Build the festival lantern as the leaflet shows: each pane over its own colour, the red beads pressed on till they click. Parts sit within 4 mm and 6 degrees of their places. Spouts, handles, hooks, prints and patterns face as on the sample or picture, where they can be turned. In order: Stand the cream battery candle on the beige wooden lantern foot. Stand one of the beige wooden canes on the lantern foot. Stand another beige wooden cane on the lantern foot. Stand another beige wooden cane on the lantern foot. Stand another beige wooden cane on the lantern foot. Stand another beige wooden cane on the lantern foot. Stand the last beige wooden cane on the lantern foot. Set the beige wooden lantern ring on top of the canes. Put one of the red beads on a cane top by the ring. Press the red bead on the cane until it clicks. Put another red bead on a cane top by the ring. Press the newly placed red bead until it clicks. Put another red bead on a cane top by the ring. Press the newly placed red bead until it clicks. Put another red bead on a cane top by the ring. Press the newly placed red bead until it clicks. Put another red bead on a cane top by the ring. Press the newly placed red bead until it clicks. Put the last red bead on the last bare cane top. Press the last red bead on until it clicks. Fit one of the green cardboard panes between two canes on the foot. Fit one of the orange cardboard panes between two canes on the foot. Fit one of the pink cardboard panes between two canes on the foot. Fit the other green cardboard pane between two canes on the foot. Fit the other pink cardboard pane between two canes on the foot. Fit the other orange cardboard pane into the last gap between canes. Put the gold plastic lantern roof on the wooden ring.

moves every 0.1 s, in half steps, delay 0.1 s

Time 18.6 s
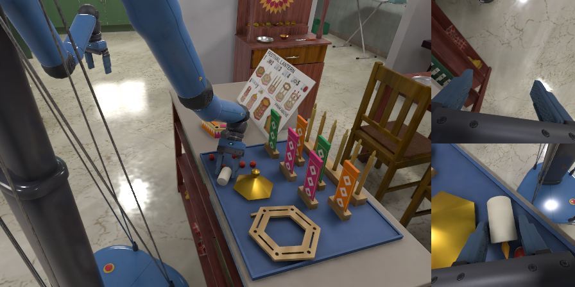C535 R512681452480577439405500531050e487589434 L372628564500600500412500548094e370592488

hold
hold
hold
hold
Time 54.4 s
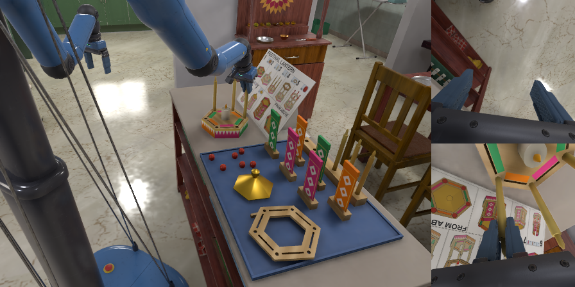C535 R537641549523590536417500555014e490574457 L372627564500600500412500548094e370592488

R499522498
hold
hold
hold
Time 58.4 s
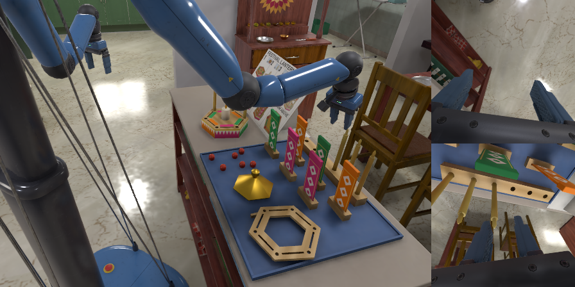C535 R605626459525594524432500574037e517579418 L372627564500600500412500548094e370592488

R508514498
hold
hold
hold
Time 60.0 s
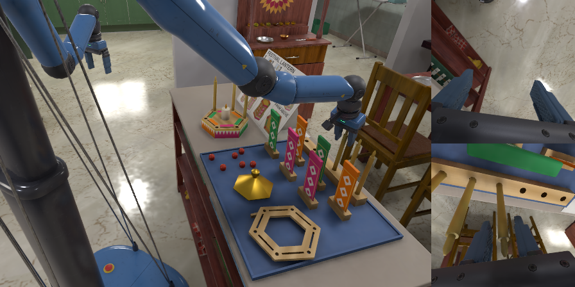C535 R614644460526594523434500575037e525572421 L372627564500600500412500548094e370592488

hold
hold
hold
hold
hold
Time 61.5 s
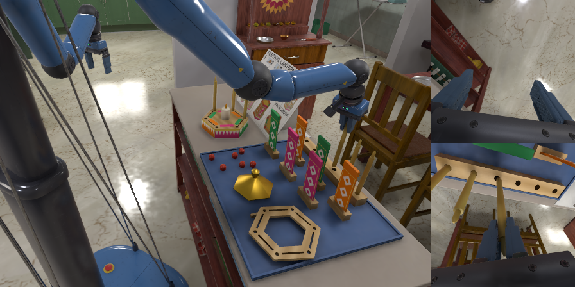C535 R612630462526594523434500575014e522574421 L373627564500600500412500548094e370592488

R444476575
R438482583
R435486584
R432486583
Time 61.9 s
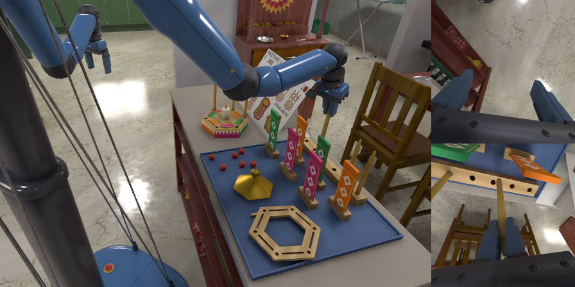C535 R600626479526594523434500575014e515578427 L372628564500600500412500548094e370592488

R426488578
R423488573
R416490567
R411494562
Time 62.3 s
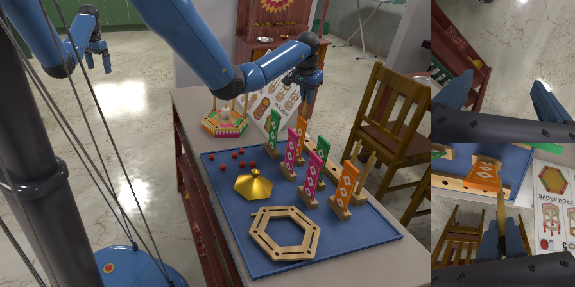C535 R583623496526594523434500575014e507580433 L372627564500600500412500548094e370592488

R410496559
R408498553
R405498550
R405498550
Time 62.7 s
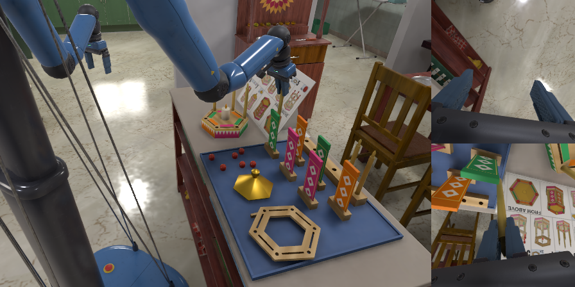C535 R563622508526594523434500575014e497584436 L372628564500600500412500548094e370592488

R404500548
R405500550
R405502550
R402504548
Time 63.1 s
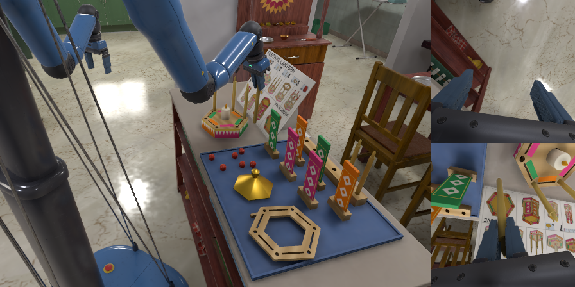C535 R544622518526594523434500575014e488587439 L372627564500600500412500548094e370592488

R404504548
R405506550
R405506550
R404508548
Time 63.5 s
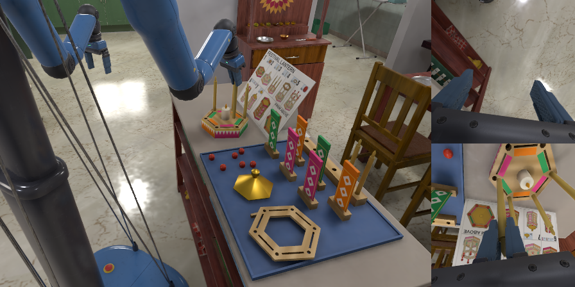C535 R520623530526594523434500575014e480587443 L372627564500600500412500548094e370592488

R404508548
R406510547
R417516542
R435524532
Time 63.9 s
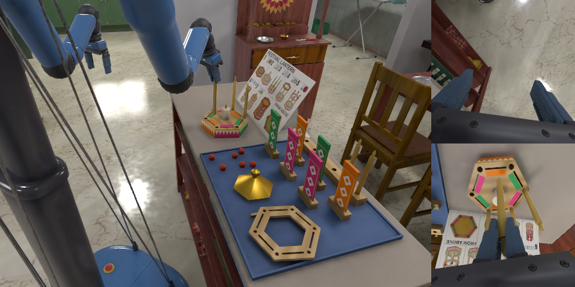C535 R499626541526594523434500575014e472584449 L372627564500600500412500548094e370592488

R460528519
R483530507
R498518501
hold
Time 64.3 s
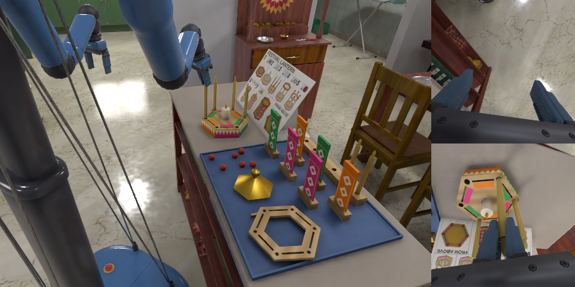C535 R492632545526594523434500575014e468583452 L372628564500600500412500548094e370592488

hold
hold
R500504500
R502508499
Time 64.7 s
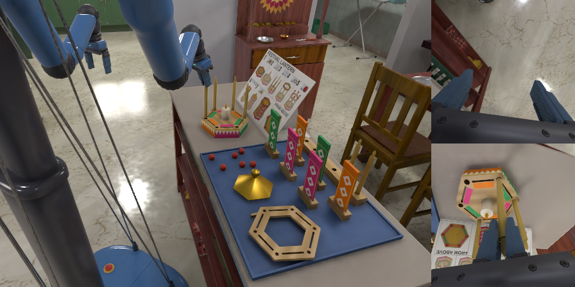C535 R492632544526594523434500575014e468583452 L372627564500600500412500548094e370592488

R502508499
R502510499
R500516500
R500520500
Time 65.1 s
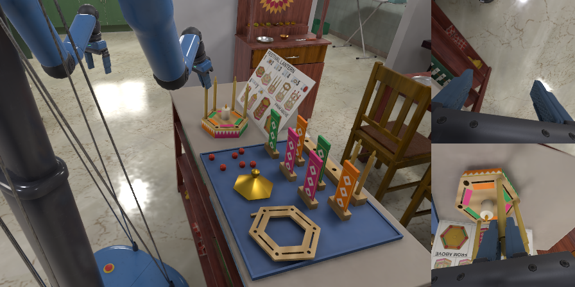C535 R492635544526594523434500575014e468583452 L372627564500600500412500548094e370592488

R500526500
R500534500
R502536499
R502536499
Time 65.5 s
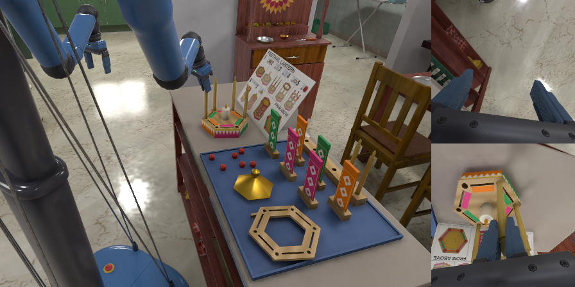C535 R492639544526594523434500575014e468583452 L372627564500600500412500548094e370592488

R502534499
R500530500
hold
hold
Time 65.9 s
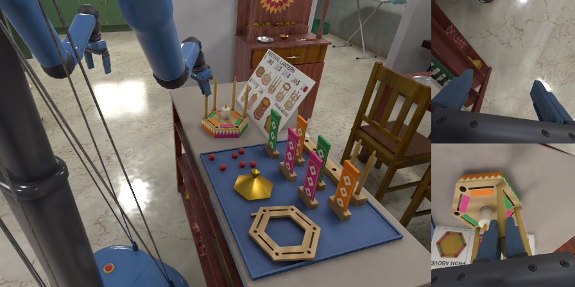C535 R492643545526594523434500575014e468582452 L372627564500600500412500548094e370592488

R501520497
hold
R501518497
R501514497
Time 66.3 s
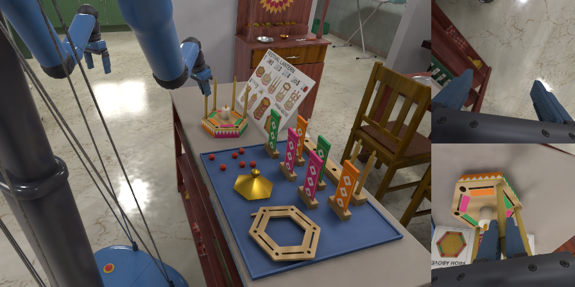C535 R492643545526594523434500575014e468583452 L372627564500600500412500548094e370592488

R501510497
R502506499
R500502500498500501517
R499500498
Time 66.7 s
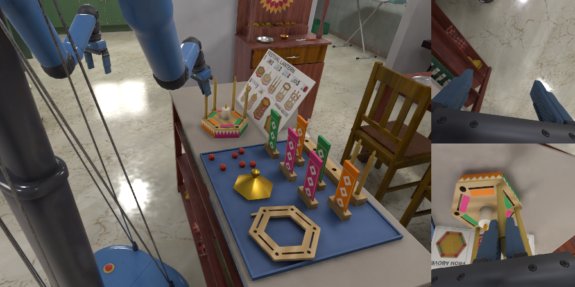C535 R492643545526594523434500575014e468583452 L372627564500600500412500548094e370592488

hold
hold
hold
hold
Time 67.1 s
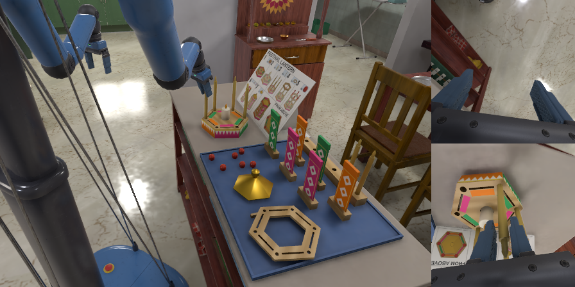C535 R492643544526594523434500575030e468583452 L372627564500600500412500548094e370592488

R500496500
R497486497
R494472494
R487448485
